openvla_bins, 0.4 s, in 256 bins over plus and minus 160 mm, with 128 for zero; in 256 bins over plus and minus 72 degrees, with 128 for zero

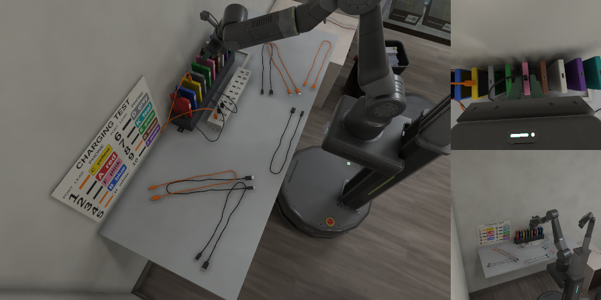R -72 -367 1087, -46 20 86, 42 -81 42, 18. Base. Camera 991, 0 -46 -89

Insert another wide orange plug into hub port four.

133 126 118 128 128 128 41 128 128 128
